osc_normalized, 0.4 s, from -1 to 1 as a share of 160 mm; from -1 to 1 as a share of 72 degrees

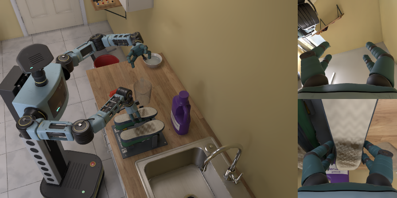R 530 73 1035, 22 15 -97, -51 86 2, 65, tips 19 -39 130, 19 42 131, -19 45 131, -19 -42 131. L 539 190 1371, 26 -96 14, 82 29 49, 85, tips 19 51 130, 19 -50 131, -19 -50 131, -19 50 131. Base. Camera 773 -930 2325, -11 66 -74, 99 17 1

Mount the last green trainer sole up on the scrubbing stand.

[0.000, 0.000, 0.000, 0.000, 0.000, 0.000, -0.43, 0.000, -0.165, 0.015, 0.000, 0.216, 0.024, 0.000, 0.218, 0.020, 0.000, -0.208, 0.024, 0.000, 0.000, 0.000, 0.000, 0.000, 0.000, -0.52, 0.000, 0.000, 0.000, 0.000, 0.000, 0.000, 0.000, 0.000, 0.000, 0.000, 0.000, 0.000, 0.000, 0.000, 0.000]
